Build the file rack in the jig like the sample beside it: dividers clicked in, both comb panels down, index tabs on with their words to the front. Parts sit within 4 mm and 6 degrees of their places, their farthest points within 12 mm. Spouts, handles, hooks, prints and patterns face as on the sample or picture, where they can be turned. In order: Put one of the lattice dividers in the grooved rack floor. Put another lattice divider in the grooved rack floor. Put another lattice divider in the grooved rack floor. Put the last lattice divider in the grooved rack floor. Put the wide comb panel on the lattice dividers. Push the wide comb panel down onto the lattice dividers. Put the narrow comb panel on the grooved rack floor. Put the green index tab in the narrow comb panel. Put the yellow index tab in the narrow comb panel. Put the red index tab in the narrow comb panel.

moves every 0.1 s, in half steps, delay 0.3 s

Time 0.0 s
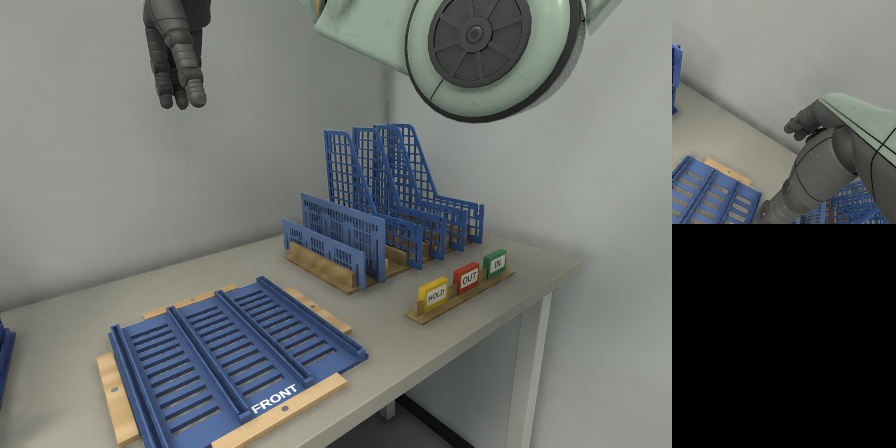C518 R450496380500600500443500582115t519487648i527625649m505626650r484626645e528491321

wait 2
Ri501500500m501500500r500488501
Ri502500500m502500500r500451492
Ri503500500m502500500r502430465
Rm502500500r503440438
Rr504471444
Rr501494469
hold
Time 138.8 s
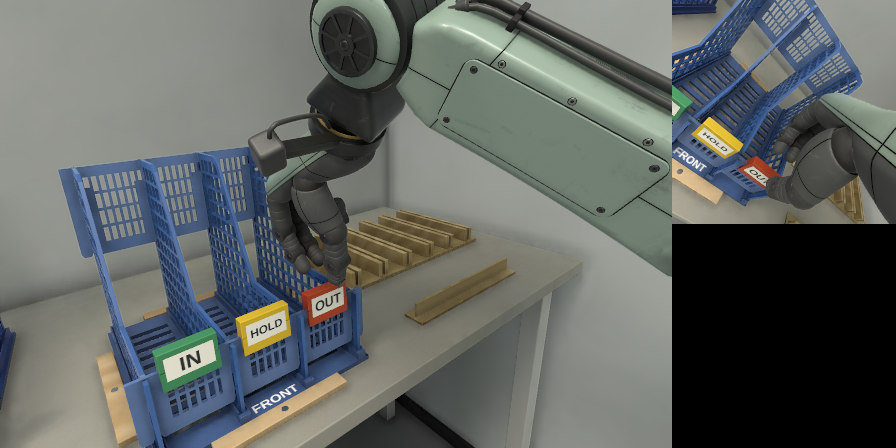C518 R494541350515598516439497579031t519531649i531581650m509581650r487548579e579522288

R500484500
hold
hold
R500500500
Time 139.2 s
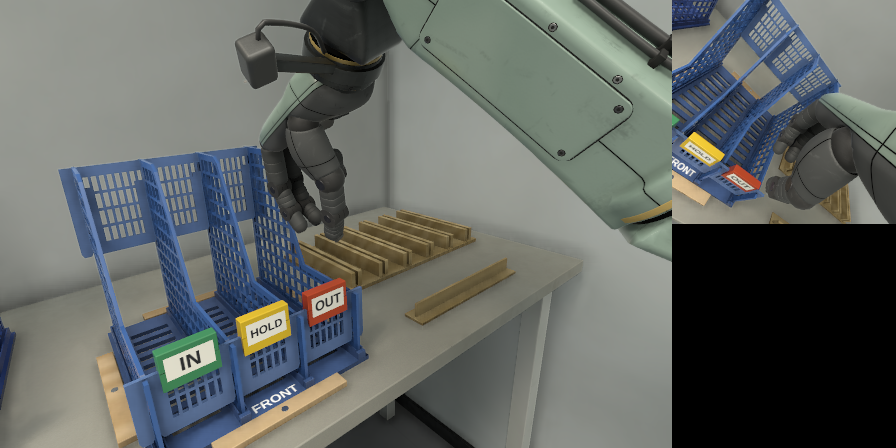C518 R494530350515598515439497579031t519531649i531581650m509581650r487548579e572522291

hold
hold
hold
hold
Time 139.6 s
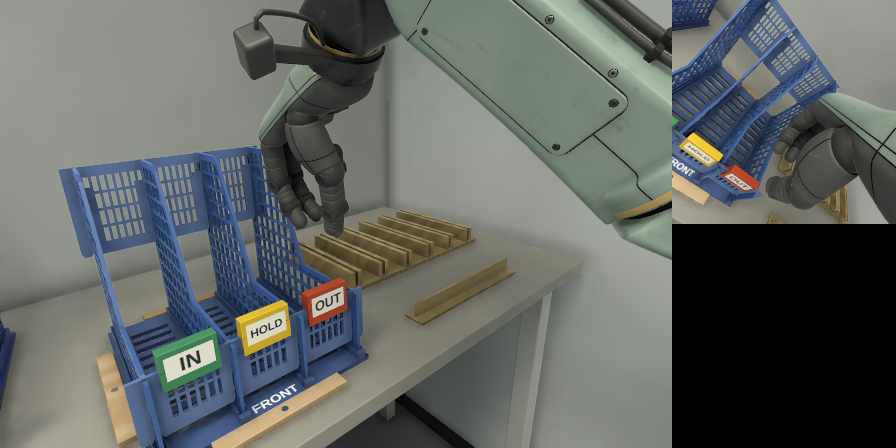C518 R494529350515598515439498579031t519531649i531581650m509581650r487548579e572522292

hold
hold
hold
hold
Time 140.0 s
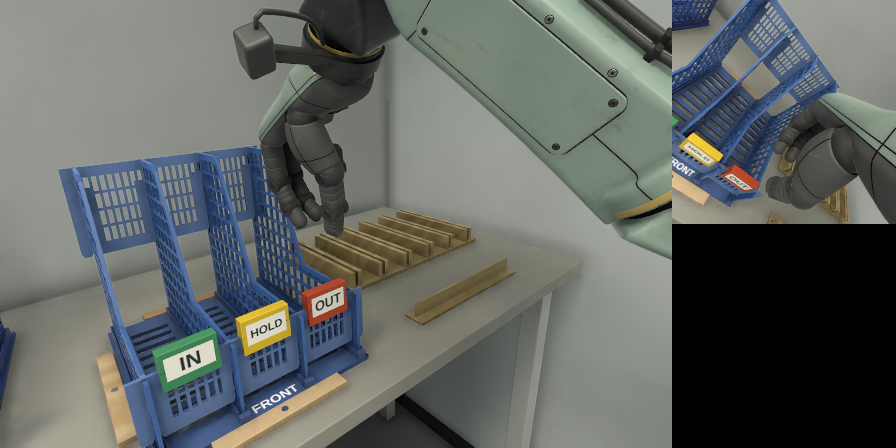C518 R494529350515598515439498579031t519531649i531581650m509581650r487548579e572522292

done
